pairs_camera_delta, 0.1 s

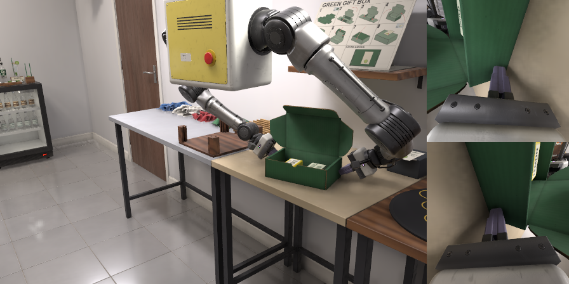R 479 104 1345, -64 40 65, -47 -88 8, 0. L 268 66 1504, 69 64 -34, -40 72 56, 0. Base. Camera 540, -4 -96 -29

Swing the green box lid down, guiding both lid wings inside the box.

R: position x=+7 y=-5 z=+17 rotation rx=+0.0 ry=+0.0 rz=+0.3 | L: position x=+15 y=-5 z=+13 rotation rx=-0.1 ry=-0.1 rz=+0.0 grip=+1 | base forward=+0 left=+0 turn_left=+0.0
